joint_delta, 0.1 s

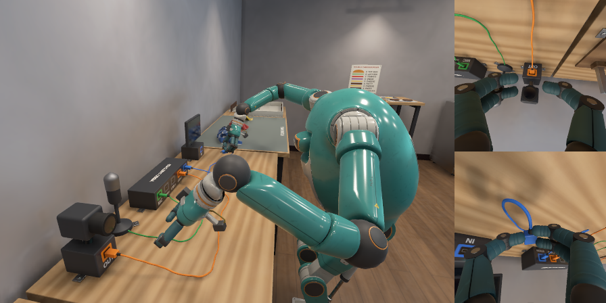R joints 92 83 -81 115 -93 47 109, 515 -212 76, 30 34 -89, -59 80 10, 12, tips 0 -16 130, 12 10 129, -12 15 132. L joints 17 61 34 102 -112 79 89, 504 539 147, 67 -9 -73, 5 100 -7, 35, tips 0 26 129, 12 -25 130, -12 -26 131. Torso joints 431. Base. Camera 269 982 518, 19 -92 -34, -98 -20 0

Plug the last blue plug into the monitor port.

R487504495487418505660488t500519487i500489493m500480489 L500500500500500500500501t500500500i500500500m500500500 B500500500
